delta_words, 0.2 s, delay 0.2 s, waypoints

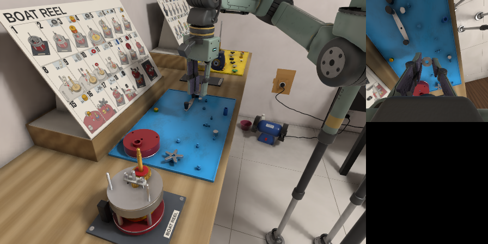R 50 267 589, 0 100 1, 77 0 -63, 24. Camera 387, 1 55 84, 100 -1 0

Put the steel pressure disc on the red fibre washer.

R left 18 up 13 near 47 ccw 1 close 24
